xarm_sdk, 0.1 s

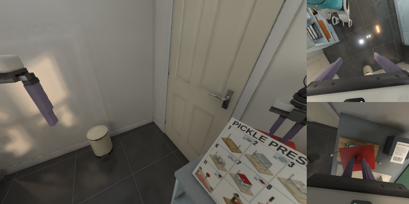R 482 -495 164, 0 0 -100, -80 -60 0, 27. L 361 356 331, 0 0 -100, -29 96 0, 128. Base. Camera 160 3 524, 86 3 -51, 3 -100 0
right.set_servo_cartesian([481.7, -494.8, 164.2, -179.8, 0.0, -52.9])
right.set_gripper_position(179)
left.set_servo_cartesian([360.6, 356.2, 330.9, -180.0, 0.1, -163.1])
left.set_gripper_position(850)
base.move(0.0, 0.0, 0.0)

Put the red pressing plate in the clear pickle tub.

right.set_servo_cartesian([480.8, -490.3, 144.0, -179.8, -0.1, -61.8])
right.set_gripper_position(143)
left.set_servo_cartesian([360.4, 356.2, 331.0, -180.0, 0.1, -163.1])
